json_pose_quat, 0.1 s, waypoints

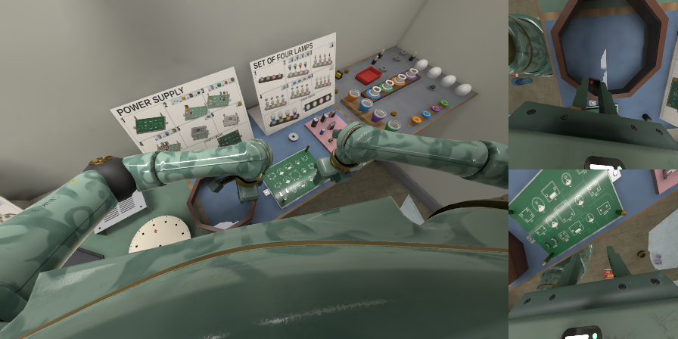R 274 -287 112, 0 0 -100, -1 -100 0, 49. L 284 -9 109, -1 17 -98, 100 2 0, 19. Base. Camera 102 -11 628, 44 -9 -89, -21 -98 0
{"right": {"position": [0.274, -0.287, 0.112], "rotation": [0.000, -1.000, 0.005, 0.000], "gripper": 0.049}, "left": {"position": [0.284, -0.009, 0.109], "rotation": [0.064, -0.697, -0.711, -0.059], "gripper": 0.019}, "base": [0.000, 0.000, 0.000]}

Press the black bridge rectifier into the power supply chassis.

{"right": {"rotation": [-0.001, -1.000, 0.009, -0.001]}, "left": {"position": [0.284, -0.010, 0.109], "rotation": [0.065, -0.697, -0.711, -0.060], "gripper": 0.009}, "base": [-0.002, -0.034, 0.037]}
